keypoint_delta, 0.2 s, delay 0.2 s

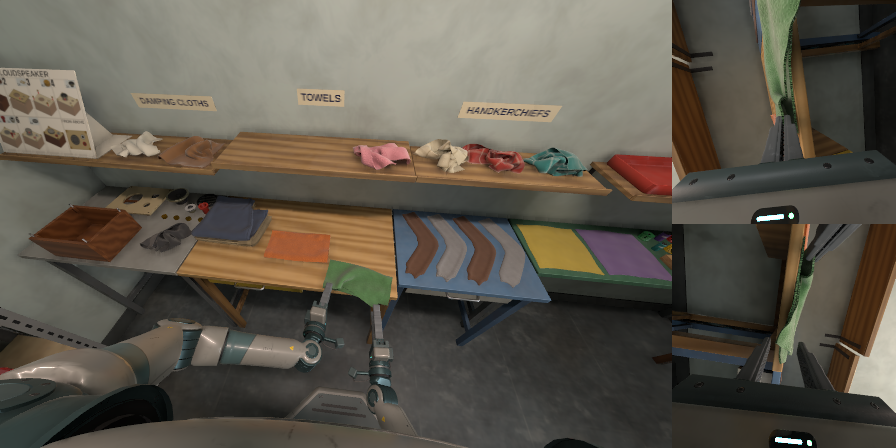R 146 831 318, 5 5 100, 1 -100 5, 50. L -27 800 400, 22 24 95, -6 97 -24, 3. Base. Camera 1607, 0 74 67, 100 0 0

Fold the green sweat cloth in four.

R502495523500501499500501500 L500500500500496501500505499 B500500500
